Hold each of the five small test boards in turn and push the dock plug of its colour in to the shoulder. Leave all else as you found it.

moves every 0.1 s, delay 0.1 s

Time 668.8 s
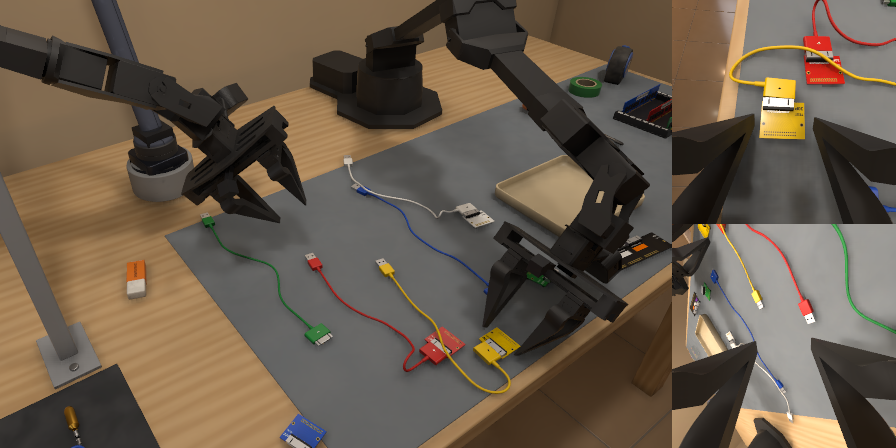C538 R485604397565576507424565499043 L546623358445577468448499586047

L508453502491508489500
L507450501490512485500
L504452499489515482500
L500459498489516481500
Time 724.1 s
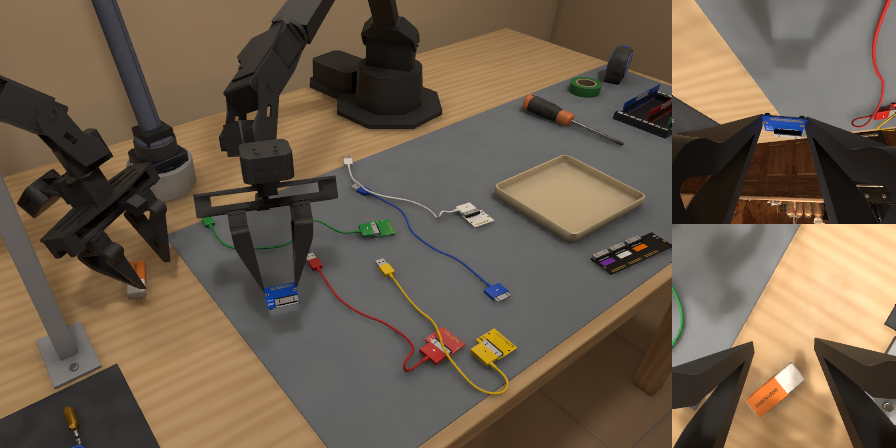C538 R444615379539592489467503406048 L484608364514581444598497521034

L492501526490494502500
L494516519493497500500
L496526513496499499500
L497523507
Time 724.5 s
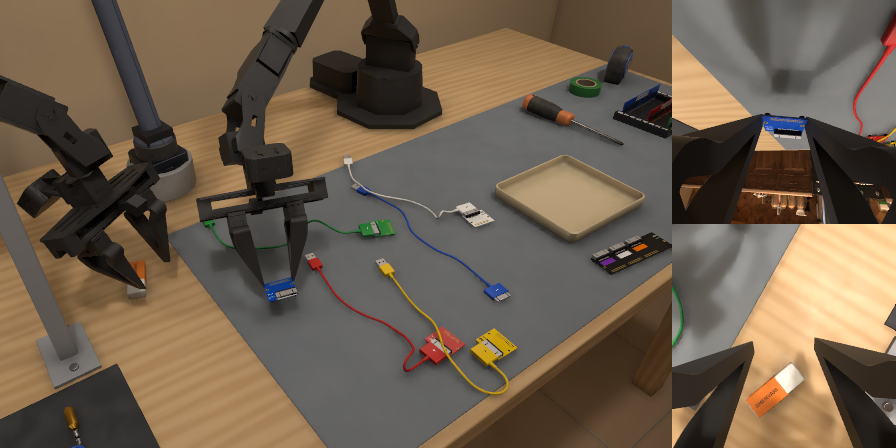C538 R444615379539592489467503406048 L483616373519578441596498529034

L498521503
L499513501
hold
hold
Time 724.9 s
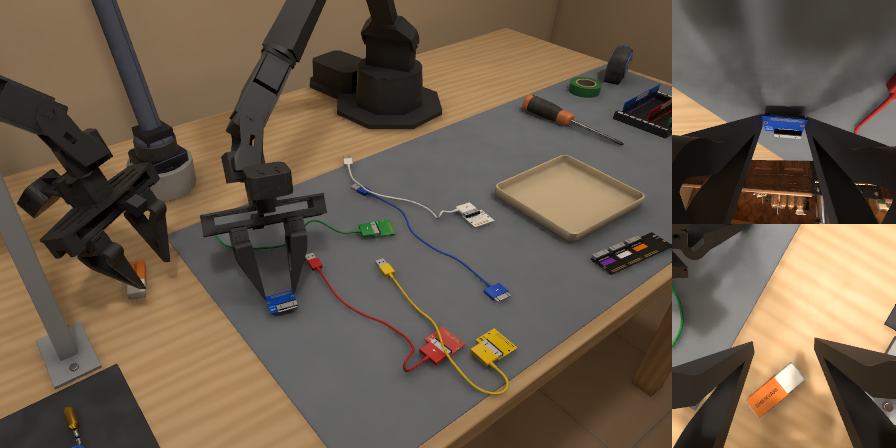C538 R444615379539592489467503406048 L483623374520577440596498529034

hold
L498498500
L498499500
hold
L498499500499501500514
hold
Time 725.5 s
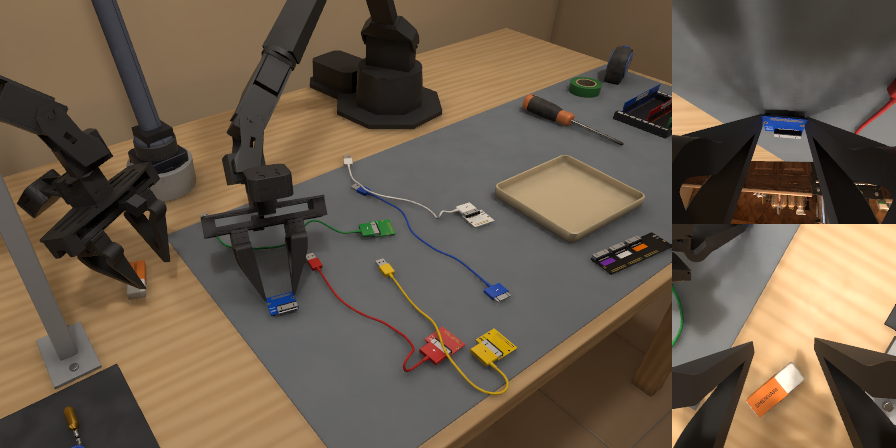C538 R444615379539592489467503406048 L483623375520577440596498529034

hold
L498498500
hold
hold
hold
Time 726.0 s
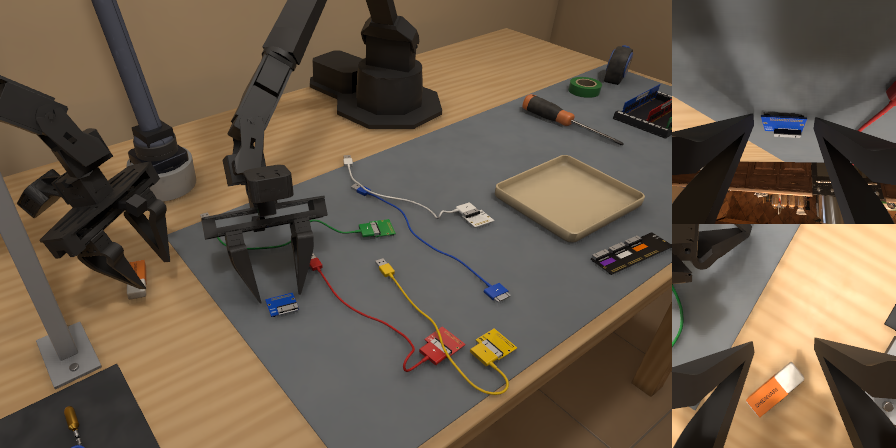C538 R444615379539592489467503406048 L483623375520577440596497529048

R508490502501502497500 L499478502498500501500
R514491502500506497500 L503460504496500502500
R523491502499512497500 L519449504497498502500
R530493500498516497500 L536441501497496503500
R534494499498519497500 L552444496497495503500
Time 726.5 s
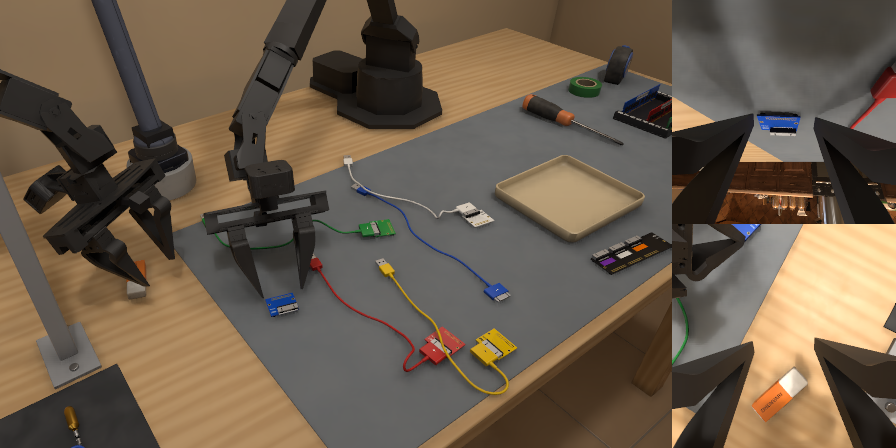C538 R446614379539591487462503408048 L484621377520578441596497528048

R536494498497521496500 L562454494498494503500
R538495497497522496500 L564463493498494503500
R539496496497522496500 L564469492497494503491
R540496496498522496500 L564472492497494502500
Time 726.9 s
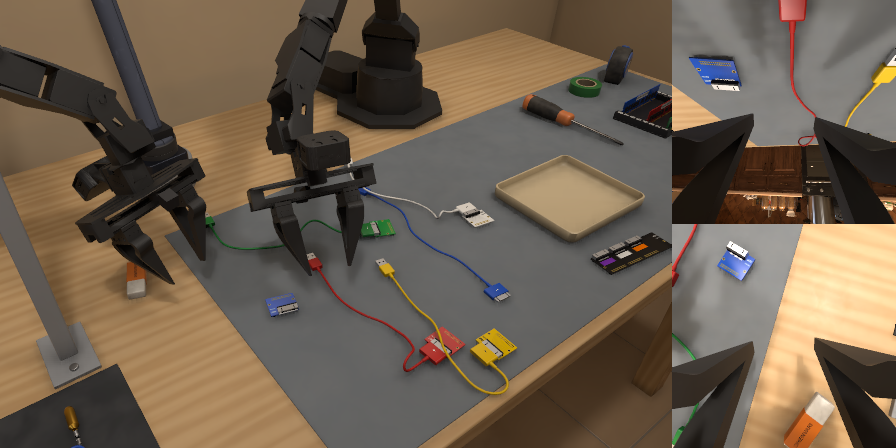C538 R456613379537590476443502418048 L501613376523580444594496533048

R540496496498523496500 L565475493497495502500
R539497497498523496500 L566476495496495502500
R538498497497523496500 L566479497496494502500
R537499497497522496500 L566490501497494502500
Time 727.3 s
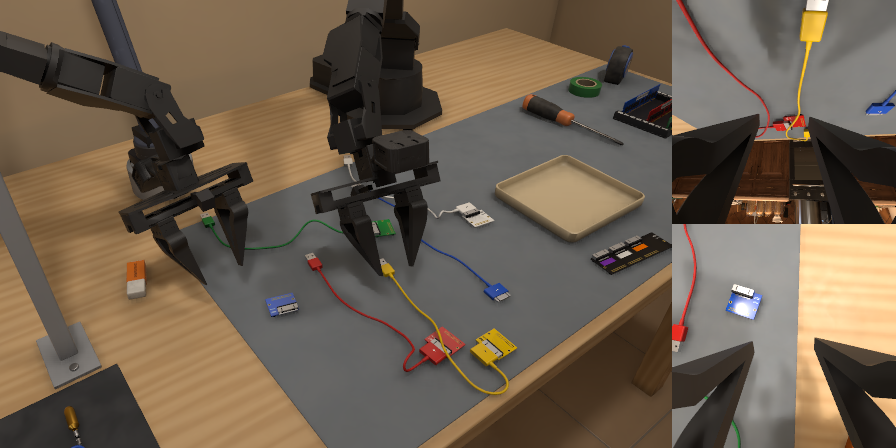C538 R467614378533588466425502434048 L520612375525581447593496537039

R536500497498522496500 L565502504499494501500
R533501497498520496500 L560505505499495501500
R530503497499518497500 L553506505499495500500
R523503497499513497500 L539508504
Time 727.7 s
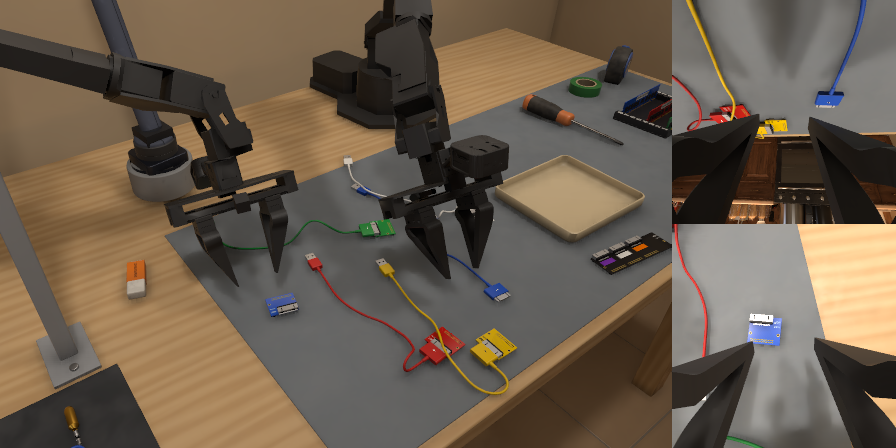C538 R477615377526586456412503453048 L540615376527582450590497543039

R518503497499509498500 L526509502
R512500498 L514506501499499500500
hold
hold
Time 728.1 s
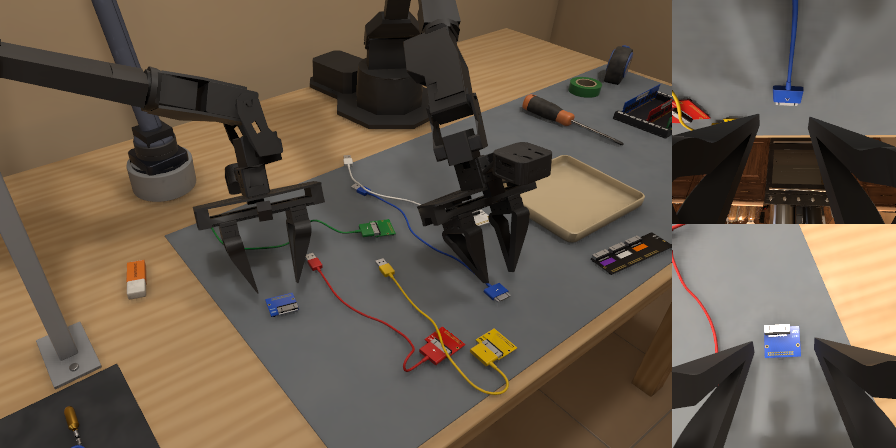C538 R482618376522585452407503464048 L550617377528582450589497546039

L502498499
R504494499 L501499499
R503498499 L500501498
R502503498500501499500 L498503498
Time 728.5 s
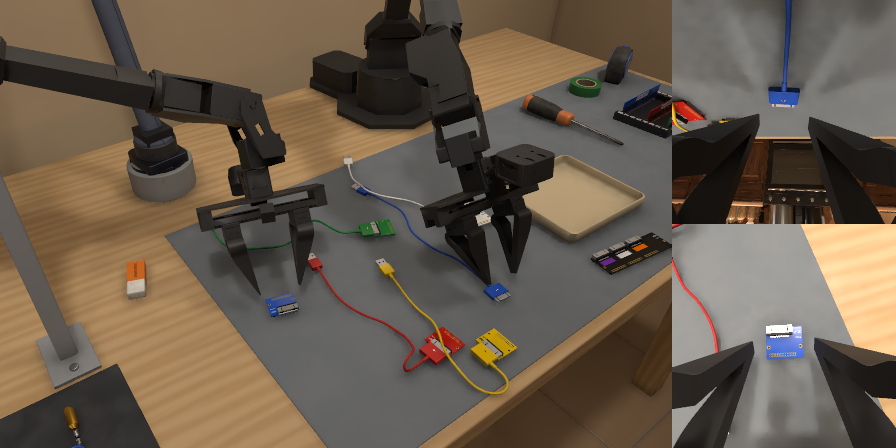C538 R483618376521585452407503464048 L551618377529582450589497546039

R502508498 L498507498
R502511497 L497510498
R501511497 L497512498
R501510498 L497511498
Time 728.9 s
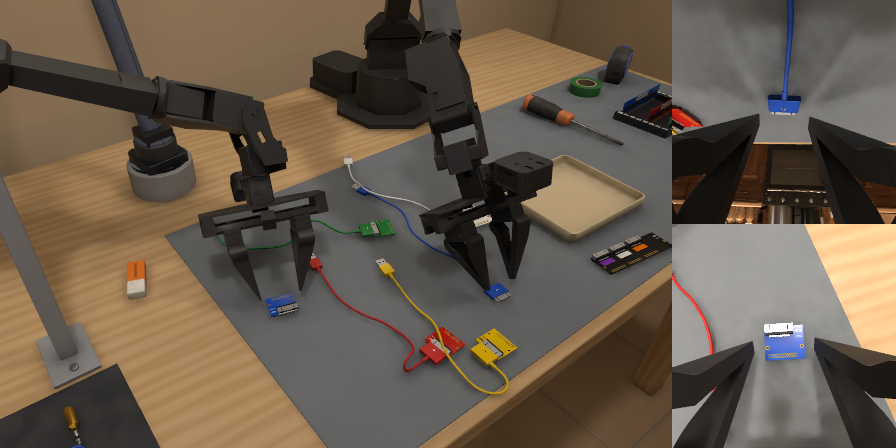C538 R483621376521585452406503465048 L551621377529582450588497547039

R501507498 L498508498
R502505498 L498504498
hold
hold
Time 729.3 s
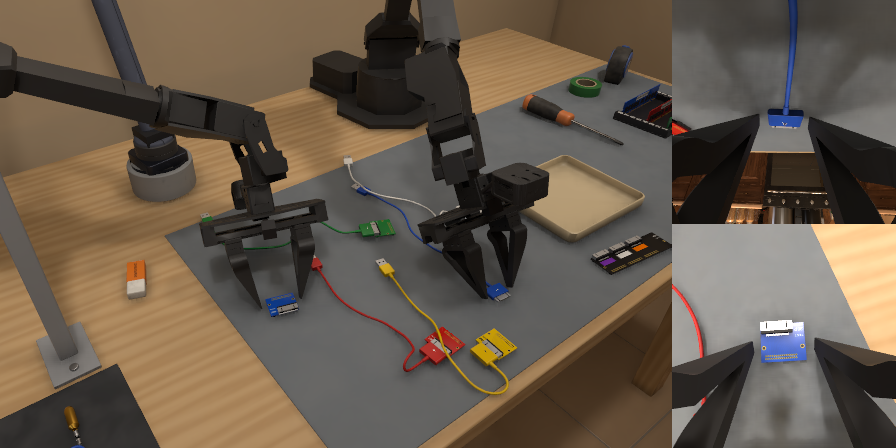C538 R483624376521585452406503465048 L550624377529582450588497546039

R501500498500500499460 L498500499499500500461
R501500498500500499460
R502500499500500499460
R503500499500500498464
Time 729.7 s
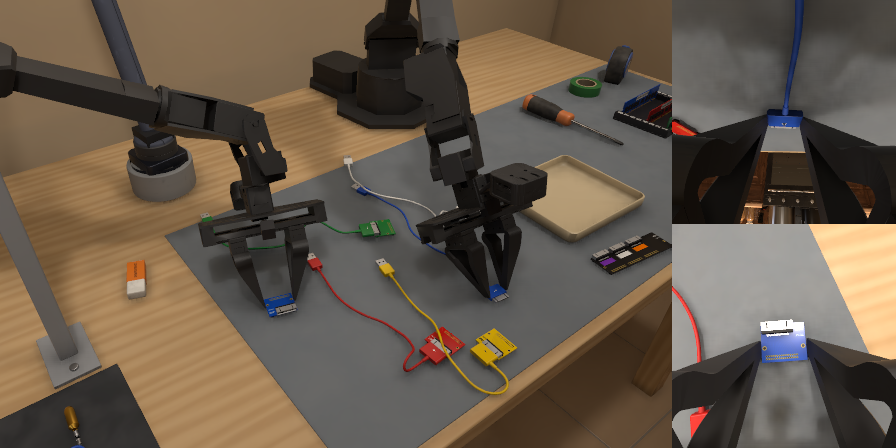C538 R482624376521585451407503465035 L550624377529582450588497547026

hold
hold
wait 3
R503483500501500498500 L499477497497501500500
R504466500502499496500 L497455494495501500500
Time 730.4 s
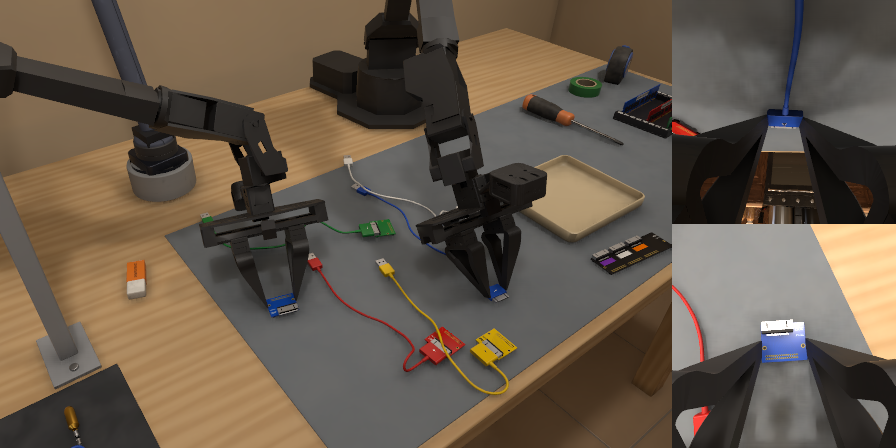C538 R483624376522585451407503465034 L550624377529581450588497547025

R504457501503495497500 L494434493494504500500
R504450503504491497500 L491414491492506500500
R504450503504488497500 L486407492491511500500
R501457502504486498500 L481410496492515500500
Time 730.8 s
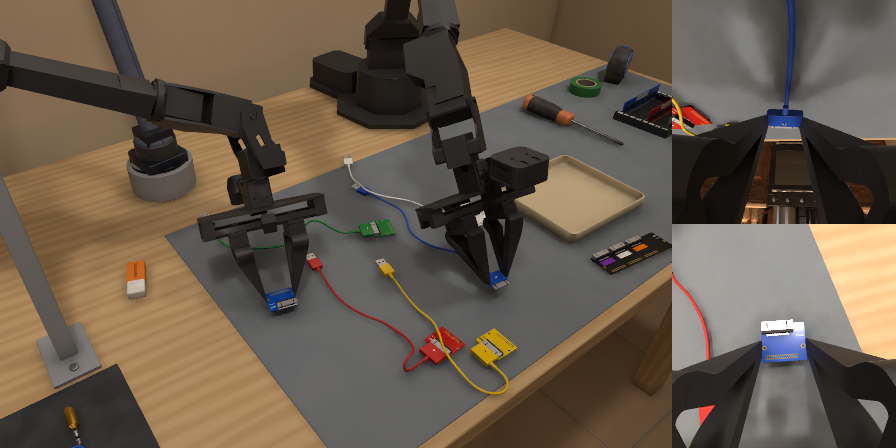C538 R483620376522585453408502460034 L549616377527582450590497543025

R501464502504485498500 L477418499493518500500
R500467502504485498500 L475425501493521500500
R500470502504485497500 L473432501493522501500
R500471502504485497500 L471438502493523501500
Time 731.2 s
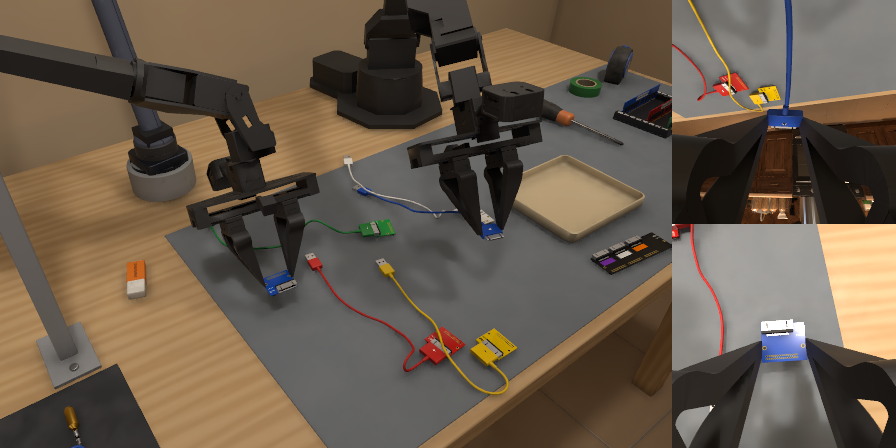C538 R482615377526587458416500446034 L543598377517582445597497526025

R500472503504485497500 L471444502493523501500
R500473503504484497500 L471448502493523500500
R499474503504484497500 L470452502493523500500
R499475503503484497500 L469455503493524500500
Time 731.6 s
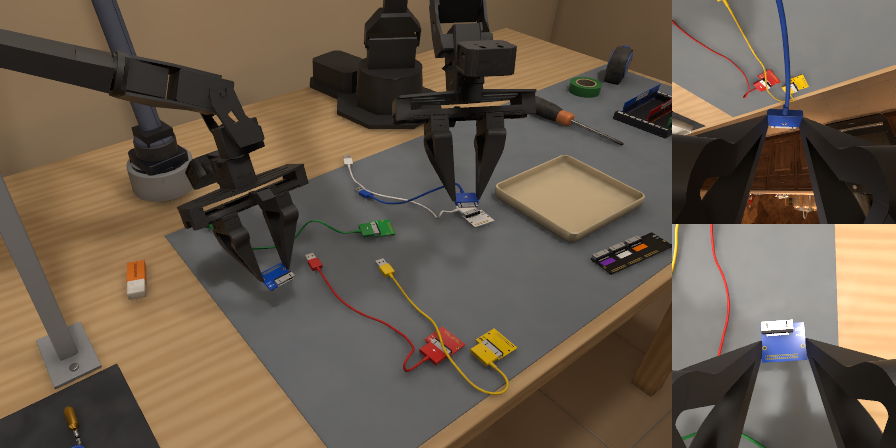C538 R481613377530589465426499433034 L534589379502581442600498500025

R498476503503485496500 L468459503493524501500
R498477503503485496500 L468464503493524501500
R498478504503485495500 L467472502494524501500
R498478504503484495500 L467480502496524501500
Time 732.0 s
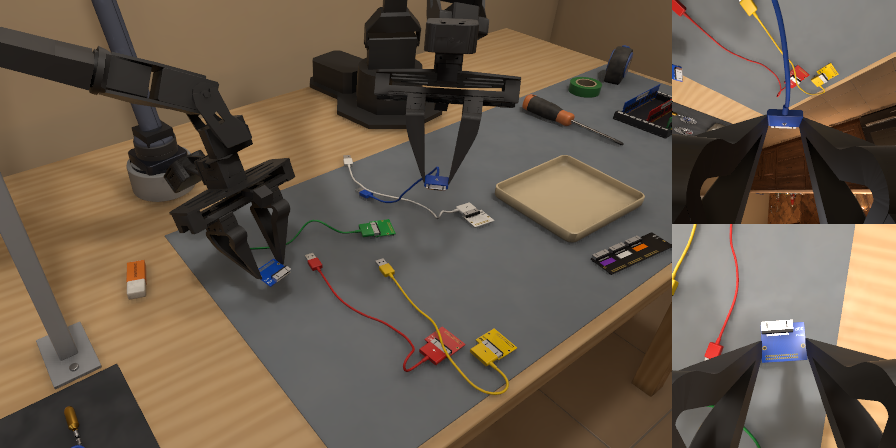C538 R479613378534590472438499421034 L525584380486581443596498474025

R498479504503484495500 L467487501497524501500
R497479504503484495500 L468494500498525501500
R497480503503485495500 L467500500499525501500
R496480503502485494500 L467502501499525501500
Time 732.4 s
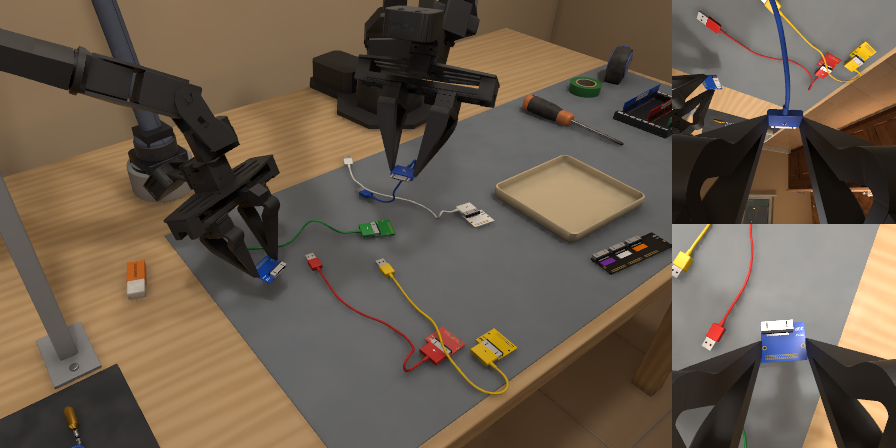C538 R478613379538590479453499412034 L516582381471580447586497449025

R496481503502485494500 L467501502498524501500
R495482504502484494500 L467502502498524501500
R495483504502484494500 L466505501498525501500
R495483504502484493500 L465508501498525500500
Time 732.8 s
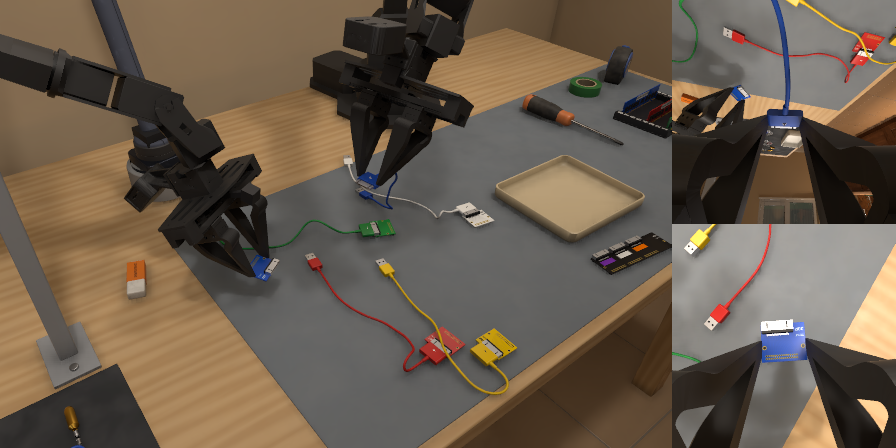C538 R475613380542590486469500405034 L507585382458580457569497428025

R495484504502485493500 L465512500498525500500
R495485504502485493500 L464515500498524501500
R494486504501485492500 L463521500499524501500
R494487504501485492500 L462527500499524501500
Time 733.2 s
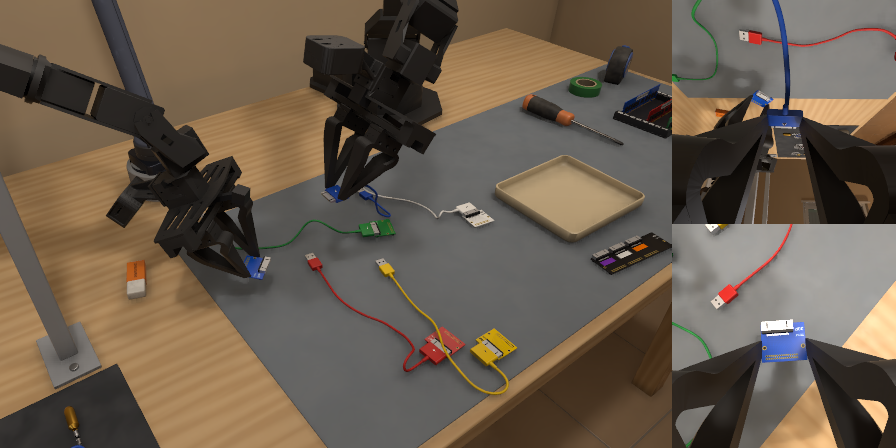C538 R473614381546589494486500401034 L497590383449580469548496412025

R494489504501485492500 L461535499498523501500
R494493504501485492500 L462541498498521501500
R493503503500486493500 L466544497498517501500
R492513502500487495500 L472544498498513501500
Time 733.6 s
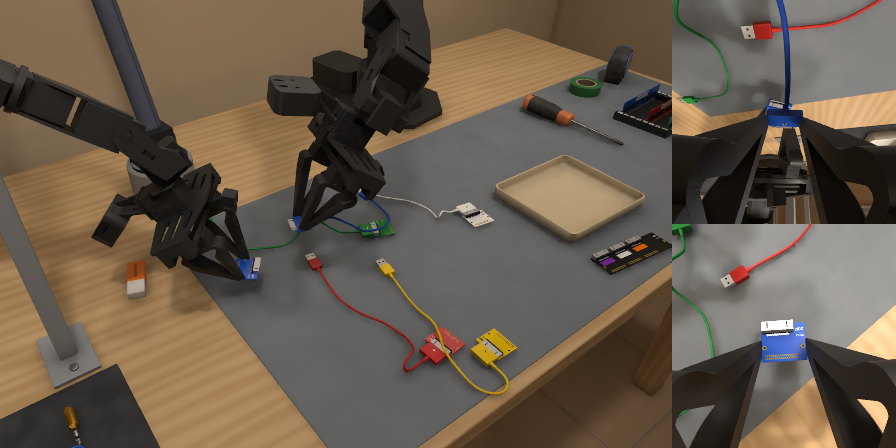C538 R470616382549587501503500400034 L486602383442580482524496403025

R494515502500490496500 L478541498499508500500
R496515501500493497500 L484536499500505500500
R497515501 L488526499
R498512500500498499500 L492516497
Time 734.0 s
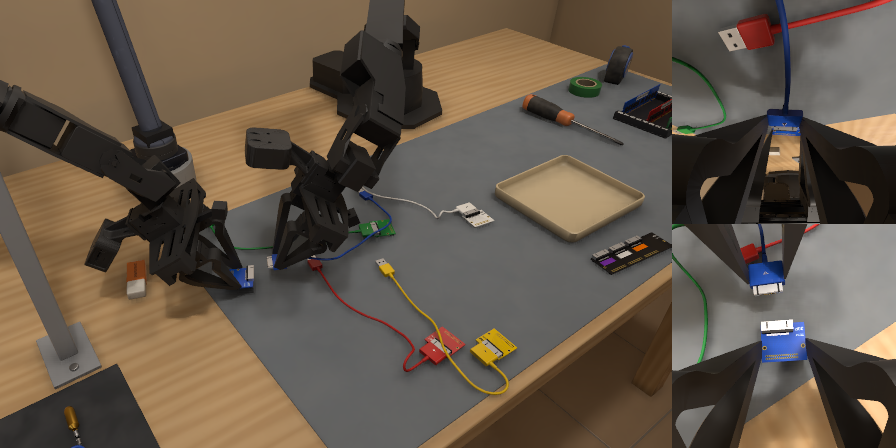C538 R468621383552585507514499401034 L479617384441580490512497401025

hold
hold
hold
L497495497
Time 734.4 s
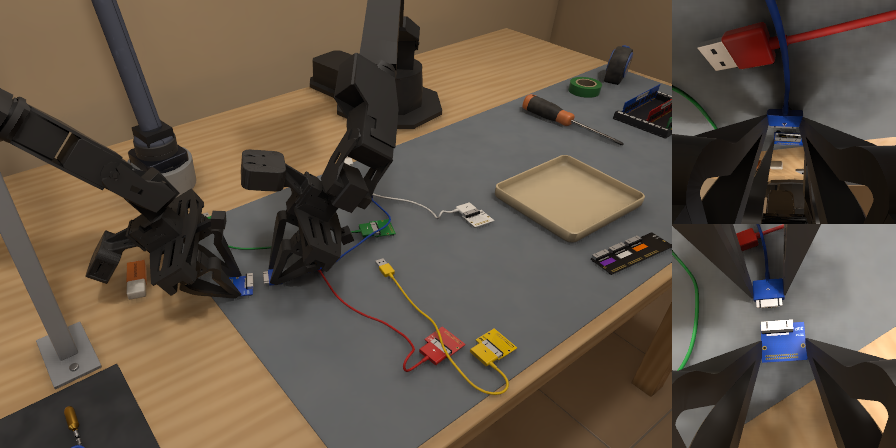C538 R467624383553585507516499401034 L478622384441580491512498401025

hold
R501500500 L497493496497500501500
R502496501501500499500 L495487494495500502500
R504492502501500498500 L492481492493500503500
R504491503501500497500 L490480492493500503500
L489480493
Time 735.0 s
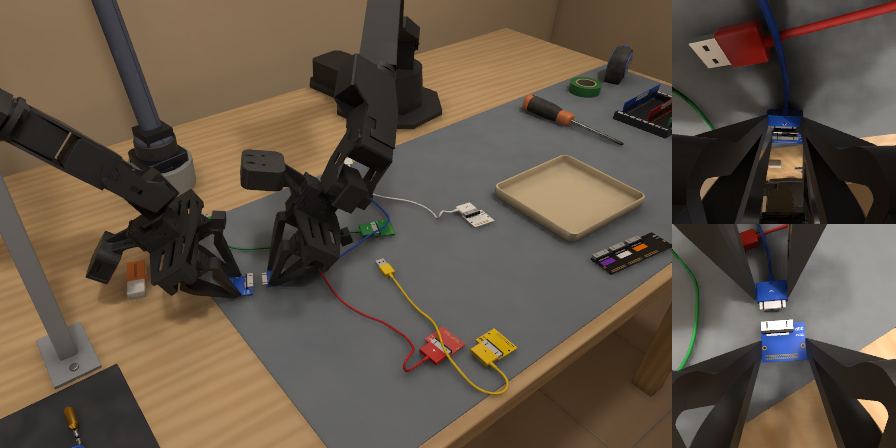C538 R467624383553585508517498401034 L477622384440579490511496401025

R505490503 L489481494
L490482495495500501500
L491482495
hold
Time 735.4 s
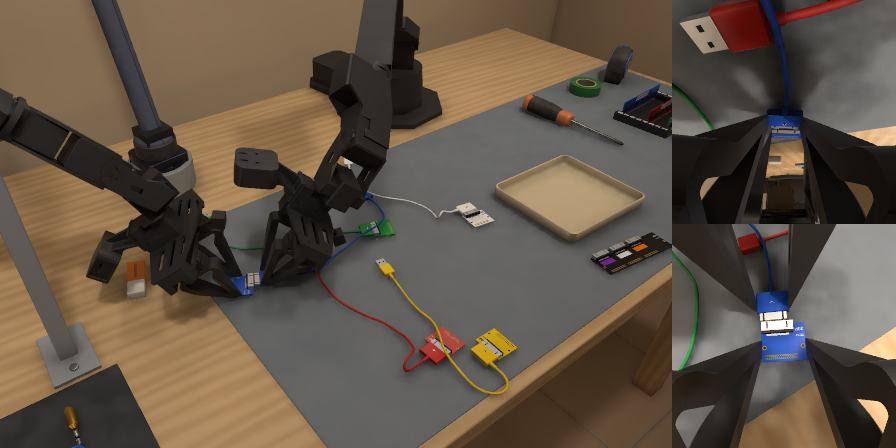C538 R467624383553584507516498401034 L475621383439579489511494401025

hold
R504491503 L500483494
R503492503 L504483493495499501500
L502483493495500501500
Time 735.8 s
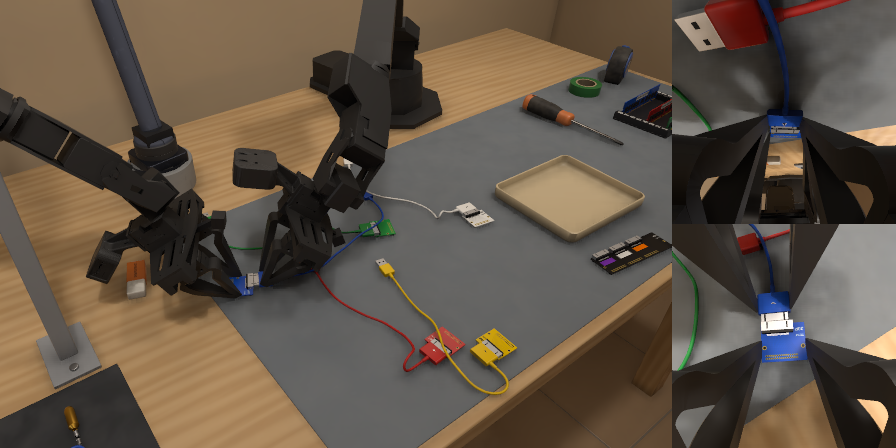C538 R467624383553585507516498401034 L475621383440579488512494401025

R504491503 L498482494
L496483495
L495483495
hold
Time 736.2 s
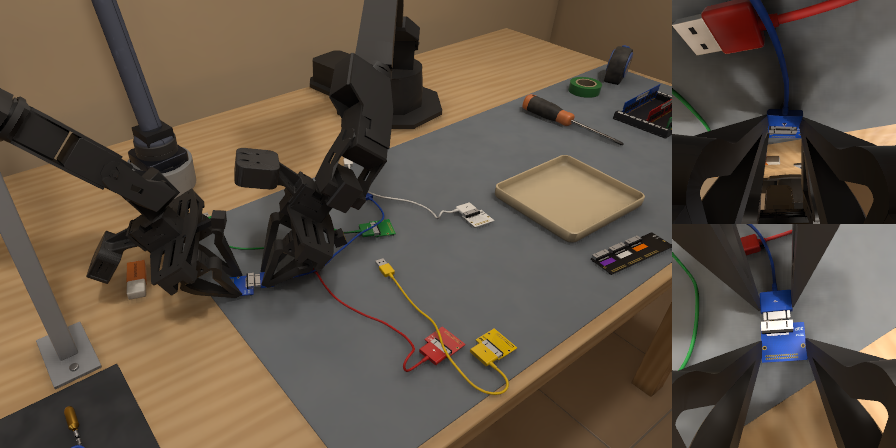C538 R467624383553584507516498401034 L475621383440579488511493401025

hold
R506490501502500497500 L486482499496502502500
R509488500502501496500 L476482504497504502500
R511487498 L468482508497506503500
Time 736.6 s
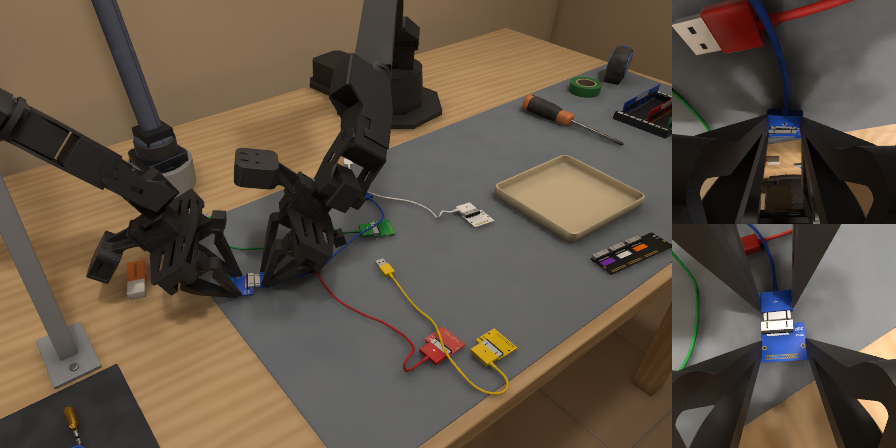C538 R467624383553584507516499401034 L475621383440579487511493401025

R512485496503502495500 L461481511497507503500
R514484494 L453481515497509503500
R515483494504503494500 L448481517497510503500
R516482496 L447480516497509504500
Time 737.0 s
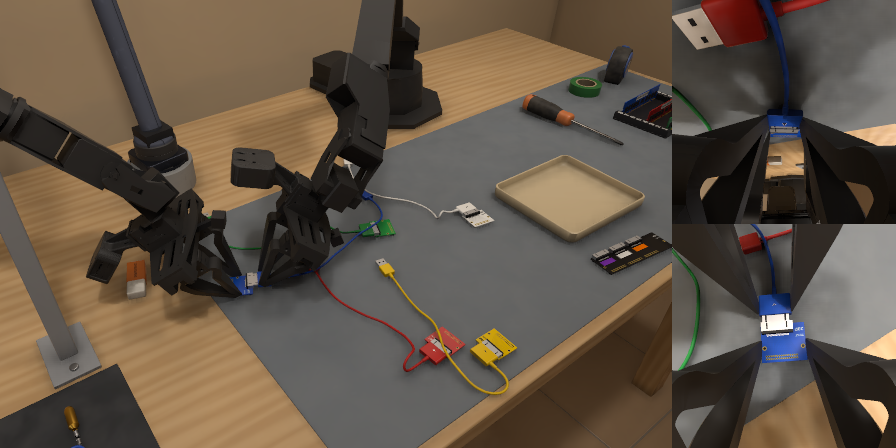C538 R467624383553585508517498401034 L474621383440579488510493401025

R516481500504502493500 L446479515
R515481502504501493500 L446479514497508504500
R515481503 L447479514
R515481503 L447479514496508504500
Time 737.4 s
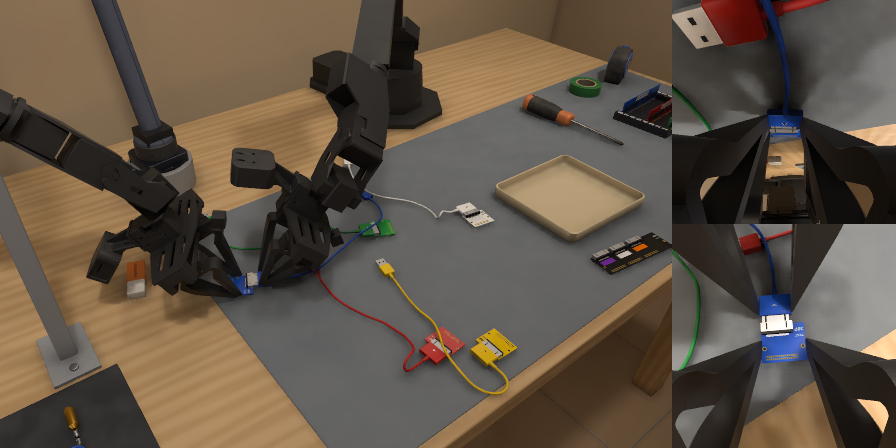C538 R467624384553584508517499401034 L474621383440579488511493401025

R514482503 L450479512496507504500
R510485503503501495500 L466480505496504503500
R506489503501500497500 L483481498496501503500
R504490503501500498500 L492481495496499503500
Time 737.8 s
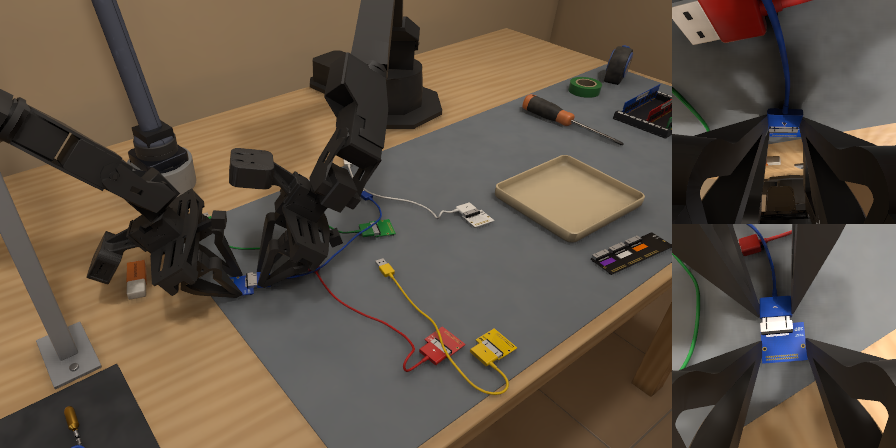C538 R467624383553584508517499401034 L474621383440579487511493401025

R503491503 L497481493496498503500
R502491503 L498481493
L499481493
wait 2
R507487503502500497500 L480481502497502502500
R511484503503500495500 L463481510497505502500
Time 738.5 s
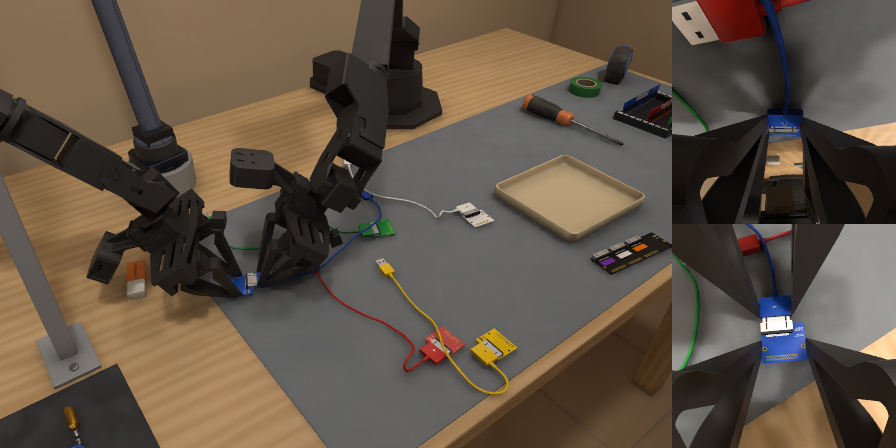C538 R467624383553584508516499401034 L474621383440579487512492401025

R514482503503500494500 L453480514497507502500
R516480503503501493500 L446479516
R516480503504501493500 L444478517497508503500
L444478517
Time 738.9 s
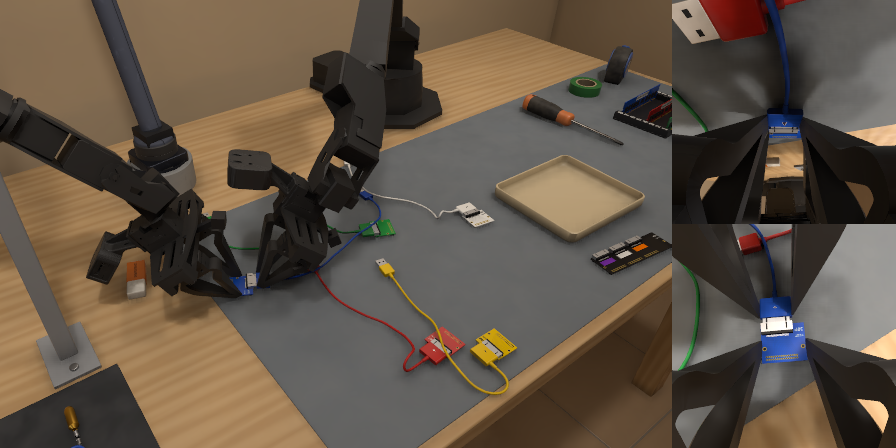C538 R467624383553584508517499401034 L474622383441580487512493401025

L444478517496509504500
R515481503 L447478515496509504500
R511484503502500495500 L464479508496505503500
R507488503501500497500 L483481500496501503500
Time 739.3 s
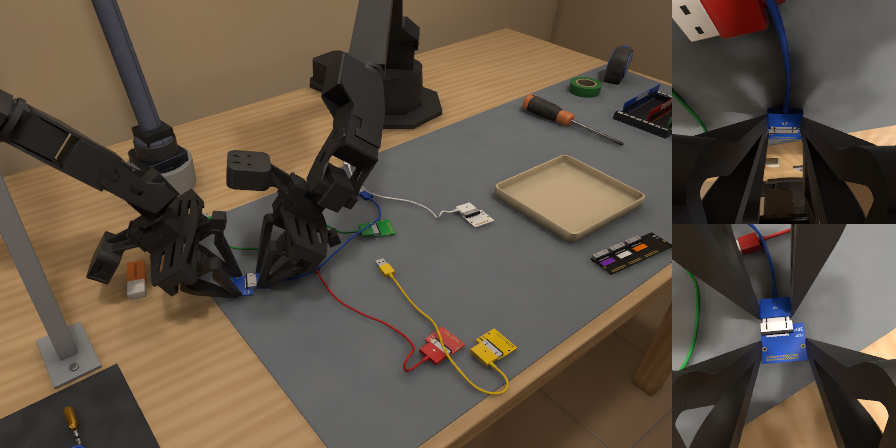C538 R467624383553584508516499401034 L474622383441580487513493401025

R505489504 L492481497496500502500
R504491504500500498500 L498481494496498502500
R503491504 L499481494
L500481494
hold
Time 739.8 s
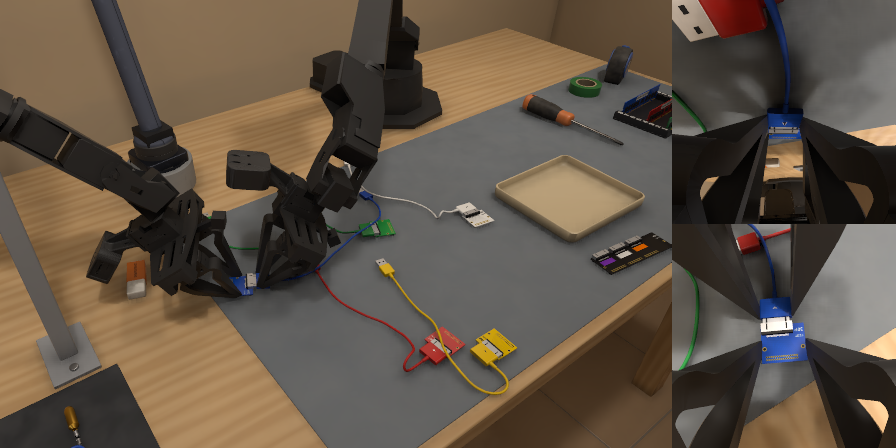C538 R467624383553585508516499401034 L474622383441580486512492401025

hold
R508487503502500496500 L479481503497502502500
R513484503503500494500 L461480511497506502500
R515482502 L449480515497508502500
R516481502504500493500 L442479518497509503500
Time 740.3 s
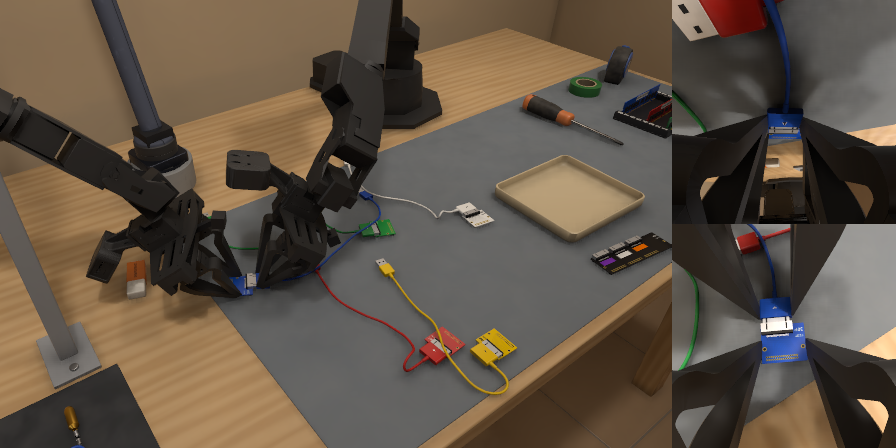C538 R467624383553585507516499401034 L474622383442580486513492401025

L439479519
hold
L439478519496510504500
L442479517
R511485503502500495500 L461480508496506503500
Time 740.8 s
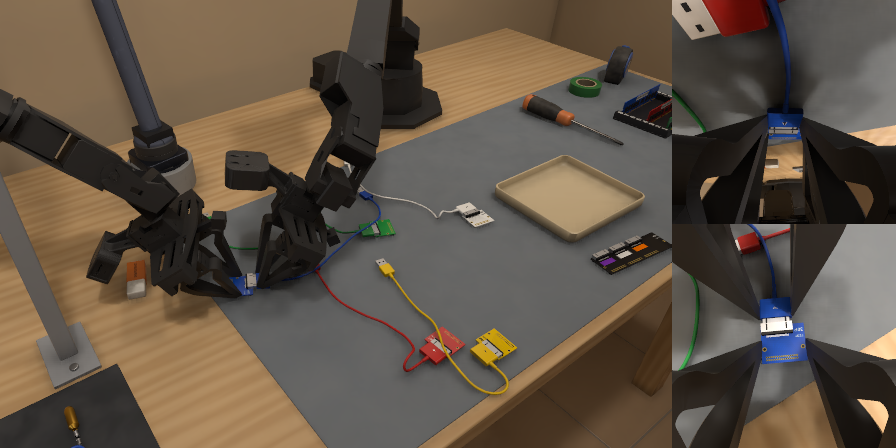C538 R467624383553585508516499401034 L474622383442580486513493401025

R507488503501500496500 L480482499496502503500
R504490503501500497500 L491482495496500502500
R503491503501500498500 L497482493496498502500
L499482492
hold
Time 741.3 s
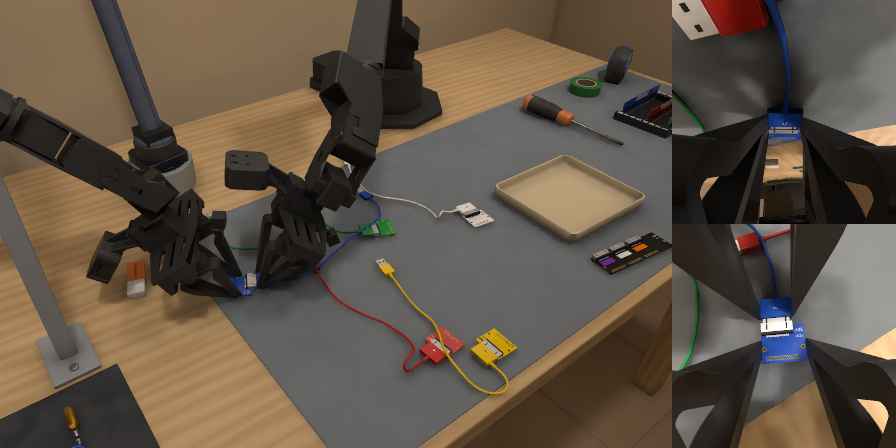C538 R467624383553584508516499401034 L474622383442580486513492401025

hold
R508487503502500496500 L478482501496502502500
R512484502503500494500 L459481509496506502500
R515482502503500493500 L447480514496508503500
R516480503504500492500 L439479517496510503500
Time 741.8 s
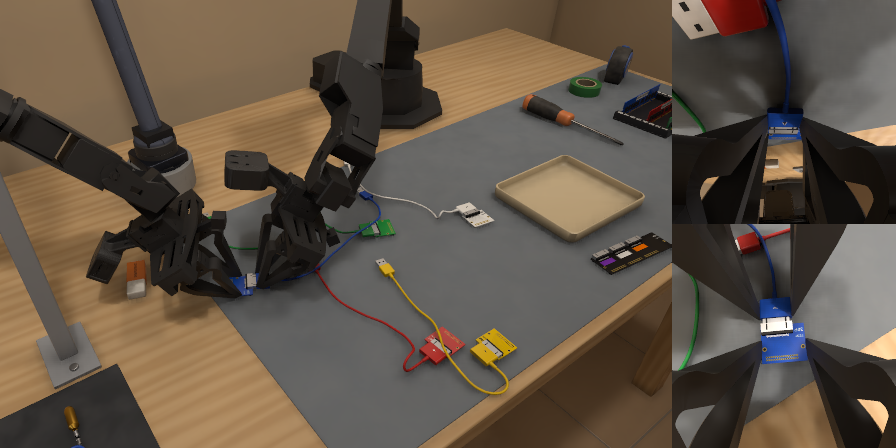C538 R467624383553585508516499401034 L474622383442581486513492401025

R517480503 L437478518
L436478518
R516480503504501493500
R514481503 L439478517496510504500
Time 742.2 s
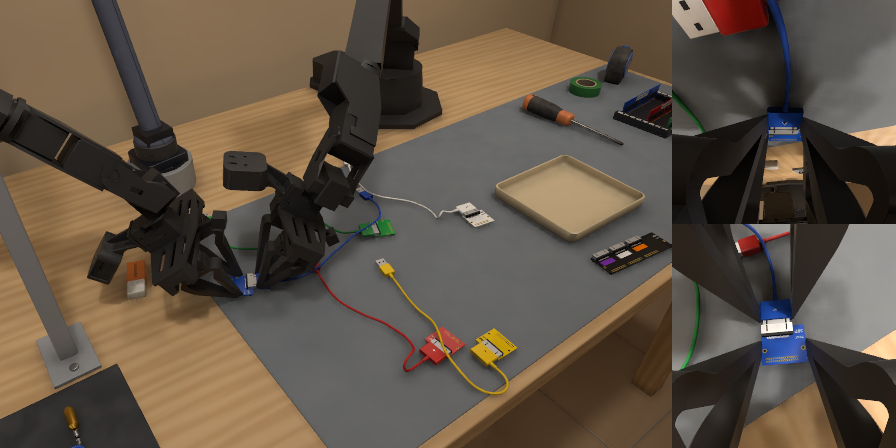C538 R468624383554584508516499401034 L474622383443581486513492401025

R510485503503500495500 L457479509496506504500
R505489504501500497500 L477480501496502503500
R503491504501500498500 L489481496496500503500
R501492504500500499500 L497482494496498502500
L499482493
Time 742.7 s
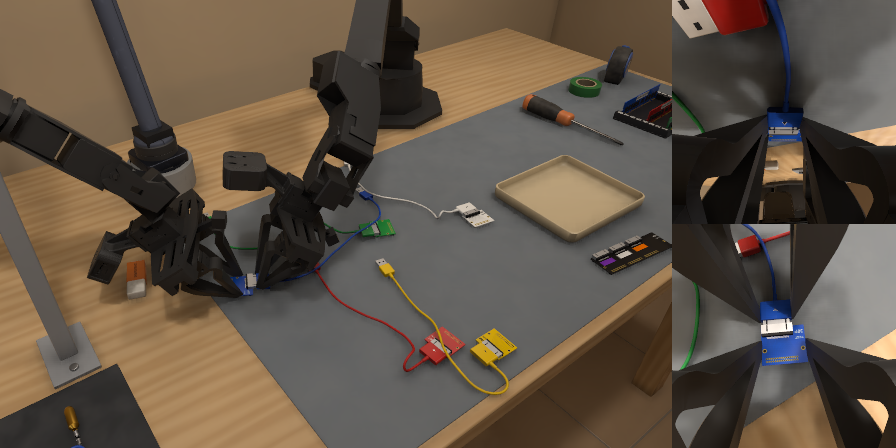C538 R468624383553584508516499401034 L474622383443581486513492401025

hold
R502492504
hold
L499481493
L499476493495498500500
L498471493494498497500
L498469493493498495500
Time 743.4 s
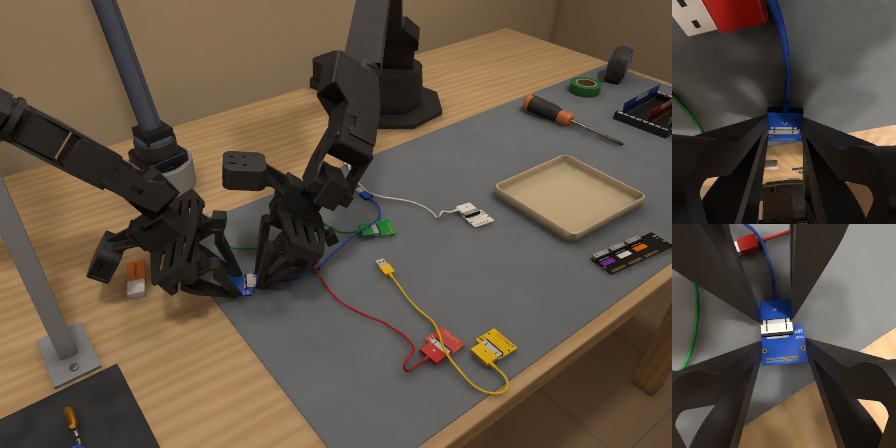C538 R467624383553584507516499401034 L473622382443581485514492401025

L498469493492499495500
hold
L499469492492500499500
hold
